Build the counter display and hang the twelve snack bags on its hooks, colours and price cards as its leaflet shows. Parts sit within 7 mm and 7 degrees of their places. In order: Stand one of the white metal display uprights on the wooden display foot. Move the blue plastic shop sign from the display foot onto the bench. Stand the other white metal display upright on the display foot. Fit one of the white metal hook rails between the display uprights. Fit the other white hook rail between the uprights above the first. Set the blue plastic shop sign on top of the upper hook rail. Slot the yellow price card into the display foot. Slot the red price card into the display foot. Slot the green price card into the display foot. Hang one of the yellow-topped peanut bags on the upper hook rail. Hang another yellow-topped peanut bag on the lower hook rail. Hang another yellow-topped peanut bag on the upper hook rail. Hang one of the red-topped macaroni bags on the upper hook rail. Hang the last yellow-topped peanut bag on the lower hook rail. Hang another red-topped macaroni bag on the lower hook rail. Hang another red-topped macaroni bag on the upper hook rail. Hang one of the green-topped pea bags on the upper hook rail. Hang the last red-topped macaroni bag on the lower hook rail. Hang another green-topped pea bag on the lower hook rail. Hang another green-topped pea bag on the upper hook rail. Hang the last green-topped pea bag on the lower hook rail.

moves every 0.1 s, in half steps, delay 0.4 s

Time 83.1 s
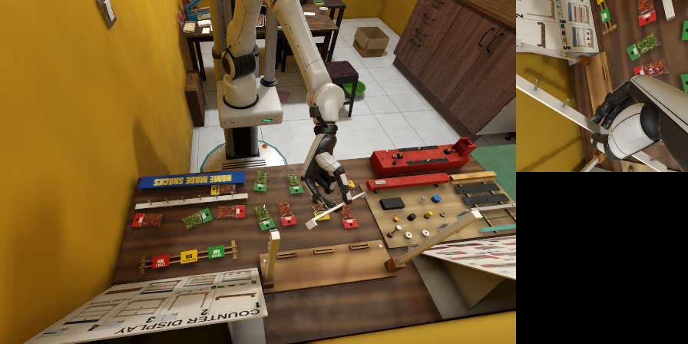C552 R557638330550521416444582487015t521548676i533585678m508585678r486561580l469559572e498542461

R495498477500520470500
R493498471500520470500
R490498466500522470500
R491500457500522470500
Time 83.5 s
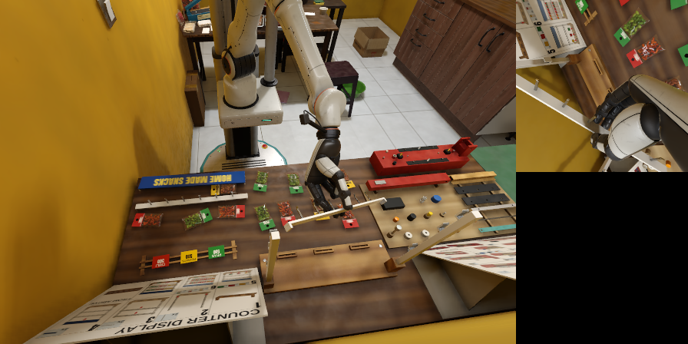C552 R557638326539510408463593494015t521549676i533585678m508585678r486561580l469559572e499543458

R494504449500520470500
R496508445498514477500
R497510449498508486500t500512497m500493497
R497508470
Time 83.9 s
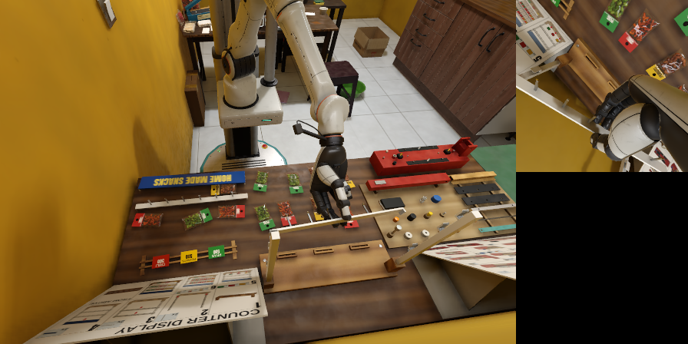C552 R555638318524503403485599499015t521549676i533585678m508585678r486561580l469559572e501545454

R498500491500500497500
hold
hold
R496498490503498500500
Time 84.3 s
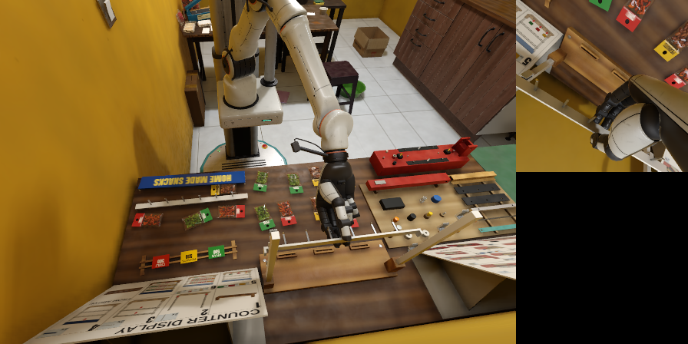C552 R554640307514500401499600500015t521549676i533585678m508585678r486561580l469559572e504551445

R495498480506498497500
R495498477
R499498484501498499500
R503496494
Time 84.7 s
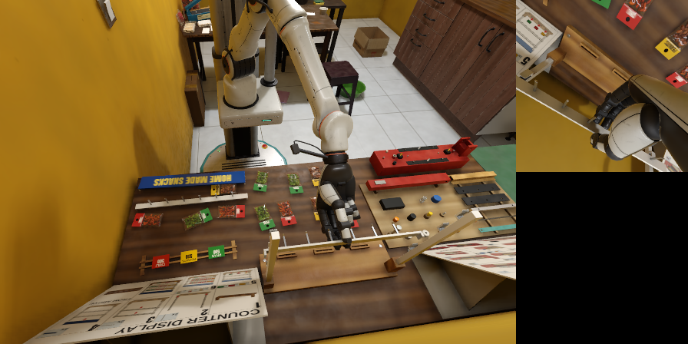C552 R554640305514500401501600500015t521548676i533584678m509585678r486561580l469559572e505551444

R503496500
R503496497500502500500
R502498490499506499500
R499506493
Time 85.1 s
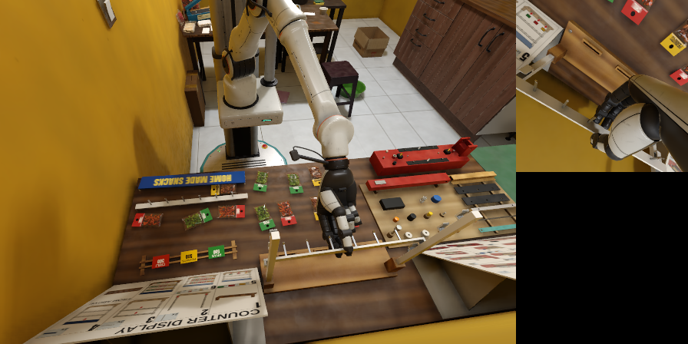C552 R554640301515503401502600503015t521548676i533584678m509585678r486561580l469559572e504553442

R497516500
R497516503500500500500
R497516503
R497518503
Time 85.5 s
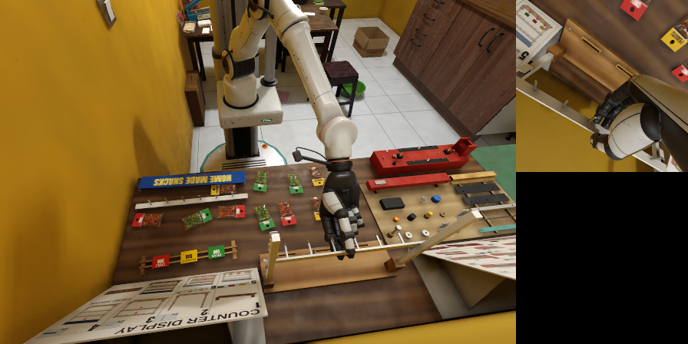C552 R555640299513502401502600503015t521548676i533584678m509585678r486561580l469559572e505554440

R497518503
R497510503
hold
hold
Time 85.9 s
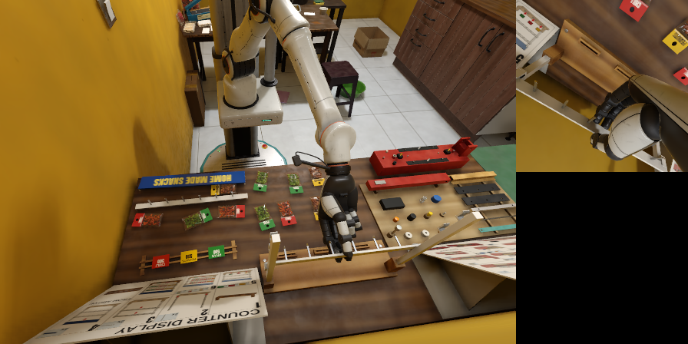C552 R555645299513502401502600503015t521548676i533584678m509585678r486561580l469559572e506556439

hold
Rt501509497i499495498m500495498
Rt500503499i500498499m500498499
R498498504t500499500i500501500m500501500
Rt500499500i500501500
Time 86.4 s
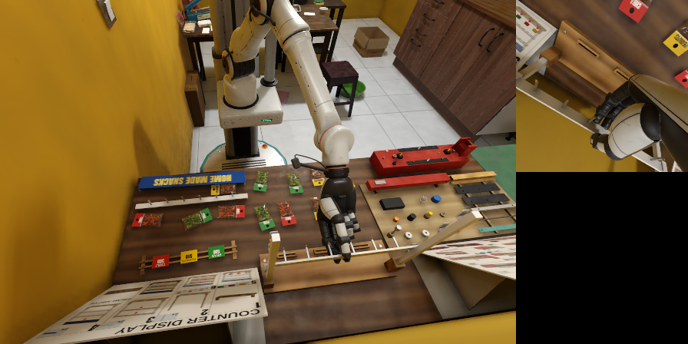C552 R555647299513502401502600503015t521548676i533584678m509585678r486561580l469559572e507556438

Rt500498500i500502500m500502500
Rt500498500i500503500m500502500
Rt500494500i500506500m500506500r500499502l500499502
Ri500506500r500500505l500500504
Rr500498505l501497507
Rr500495506l500498504
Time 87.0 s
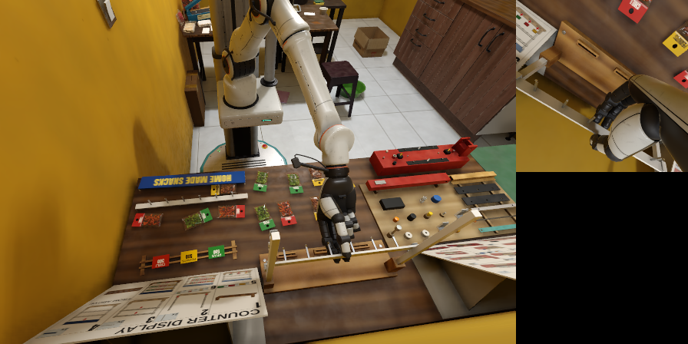C552 R555647300513502401502600503019t521546676i534586678m509587678r486561580l469559572e507556438

Rr500497506l501498506
Rr500499503l501499506
Rr500500503l501498504
R497498503t501500500r500500503l501500502
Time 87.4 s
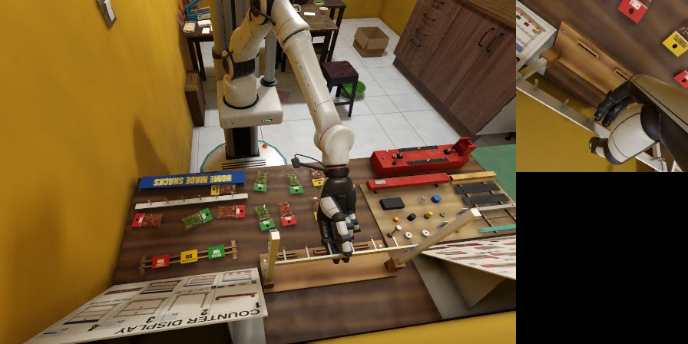C552 R555647300513502401502600503031t521540676i534593678m509593678r486560584l469558577e507556438

R497498506
R497496508r500500503l500500501
R498496513r500500502
R496496525
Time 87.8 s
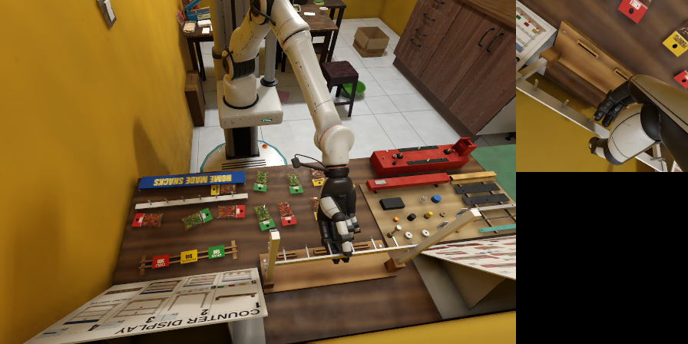C552 R555647300513502401502600503032t521540676i534593678m509593678r486557590l470555584e507556438

R494498538
R489498556
R478498568498500504500
R443500565495494515500
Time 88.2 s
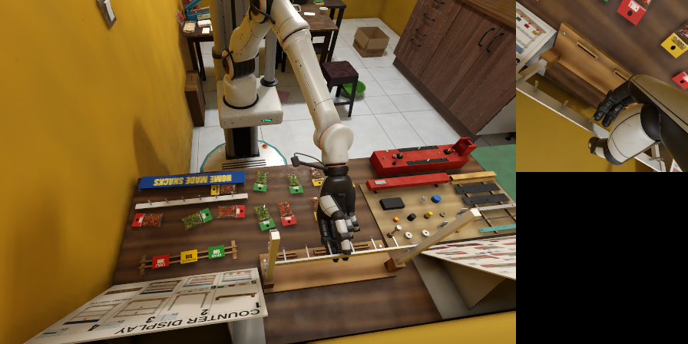C552 R555647301513502401502600503032t521540676i534593678m509593678r486556593l470555585e507556439

R410502555492488529500
R398498533488480538500
R404490514484474542500
R422484503484470542500
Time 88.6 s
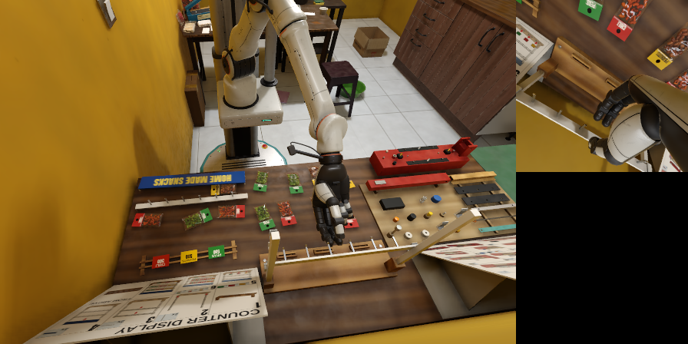C552 R553647311513502401502600503032t521540676i534593678m509593678r486557594l469555585e504550446

R435480503485468543500
R448474502485466543500
R456476502487464542500
R464478505485464540500
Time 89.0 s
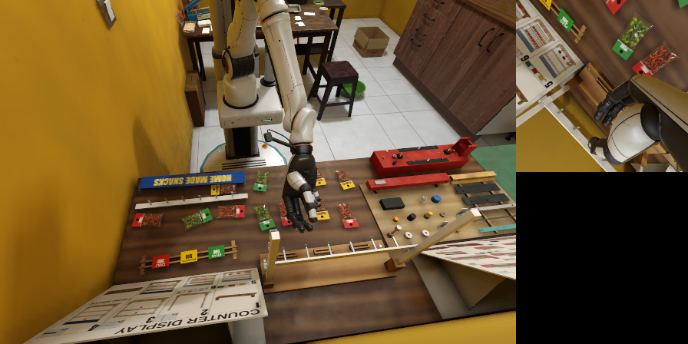C552 R534646320528499404476597491032t521540676i534593678m509593678r486557594l469555585e495544452

R470480508485464540500
R474482513488464540500
R475486514490464542500
R474490519490464542500
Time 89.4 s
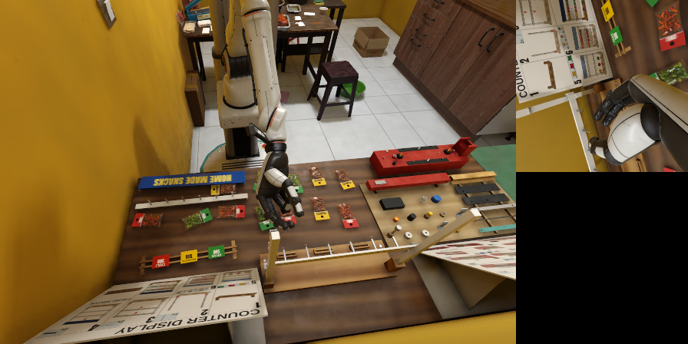C552 R523642321553502415451582471032t521540676i534593678m509593678r486557594l469555585e488542456

R474494521490464542500
R472498523490466542500
R468500524491466543500
R462506527494466544500
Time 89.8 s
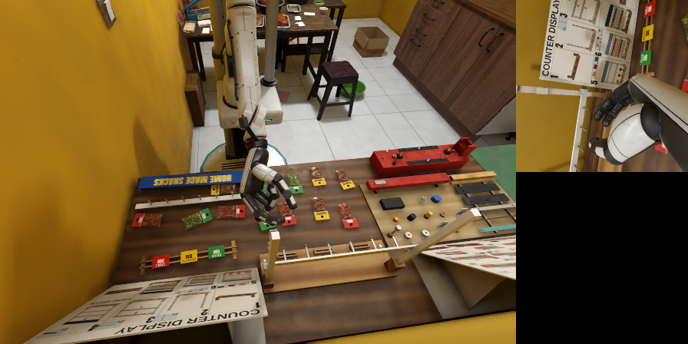C552 R518639324572514432440561448032t521540676i534593678m509593678r486557594l469555585e482540459

R456508529495466545500
R451512529495466545500
R445516529496466547500
R436518531498468548500
